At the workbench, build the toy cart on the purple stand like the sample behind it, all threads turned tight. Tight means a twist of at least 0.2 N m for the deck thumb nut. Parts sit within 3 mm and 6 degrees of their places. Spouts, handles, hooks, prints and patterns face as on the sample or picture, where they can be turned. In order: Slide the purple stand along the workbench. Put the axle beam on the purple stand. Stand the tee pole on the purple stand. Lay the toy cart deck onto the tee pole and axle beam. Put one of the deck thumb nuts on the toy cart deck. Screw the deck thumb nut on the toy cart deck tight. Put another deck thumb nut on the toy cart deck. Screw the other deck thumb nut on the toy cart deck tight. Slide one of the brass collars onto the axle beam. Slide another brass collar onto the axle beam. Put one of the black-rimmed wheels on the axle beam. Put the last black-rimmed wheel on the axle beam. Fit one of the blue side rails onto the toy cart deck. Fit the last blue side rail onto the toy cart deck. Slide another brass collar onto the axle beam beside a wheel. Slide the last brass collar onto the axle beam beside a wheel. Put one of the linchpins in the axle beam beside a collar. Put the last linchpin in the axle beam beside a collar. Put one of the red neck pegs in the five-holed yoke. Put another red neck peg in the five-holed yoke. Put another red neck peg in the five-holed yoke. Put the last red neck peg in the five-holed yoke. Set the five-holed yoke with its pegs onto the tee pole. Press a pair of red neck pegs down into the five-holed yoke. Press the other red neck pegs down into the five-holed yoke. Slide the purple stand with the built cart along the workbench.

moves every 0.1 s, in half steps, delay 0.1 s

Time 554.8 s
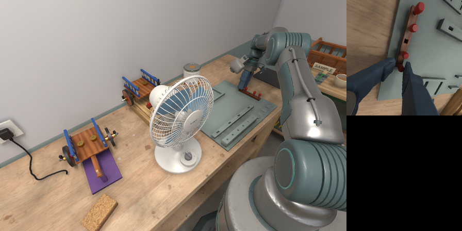C545 R593658463476595480427469439023e589567389

R499488496
R502474490502500498500
R510458482503500497500
R526450467506500493500
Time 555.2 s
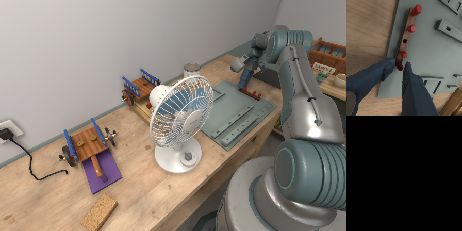C545 R593656463477595480427469439023e589564388

R543456448510500490500
R544476444511500488500
R532498458508500492500
R515520479
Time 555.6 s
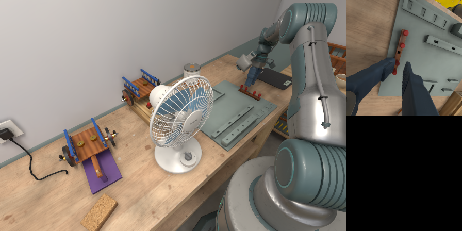C545 R600647454483597486426478437023e591544381

R506526491
R501520496
R500510498500500498500
hold
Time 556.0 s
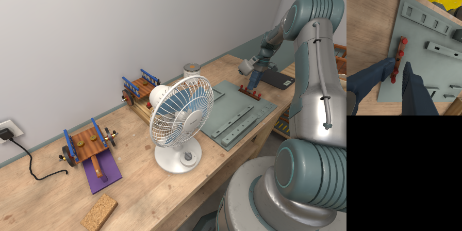C545 R602652452484598487425480437023e591543380

hold
hold
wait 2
R501512496
R501524496
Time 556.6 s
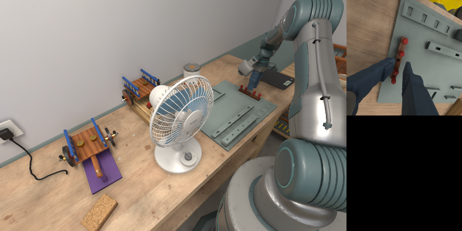C545 R602652452485598487425480437023e591543380

R499534496
R500532498
R500532498
R500528498
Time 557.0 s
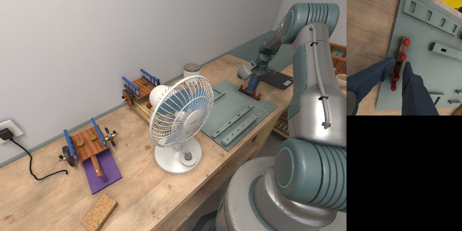C545 R602657452485598487425480437023e591546381

R498526498
R498522498
R501514496
hold
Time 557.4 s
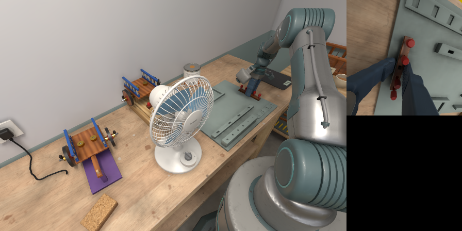C545 R602663452485598487425480437023e592550383

R501500496
hold
R500500498500500500490
hold
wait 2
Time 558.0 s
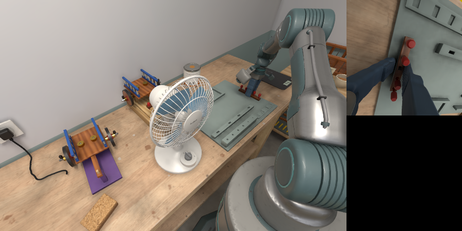C545 R603663452485598487425480437023e592550383

hold
hold
R498500498500500500494
hold
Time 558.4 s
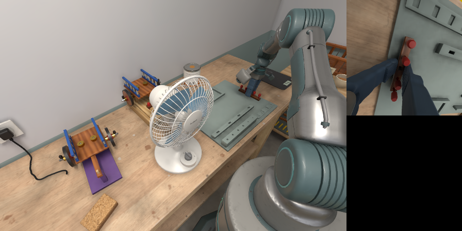C545 R603663452485598487425480437017e592550383

hold
hold
R500484498
R501464496
R493434494500496500500
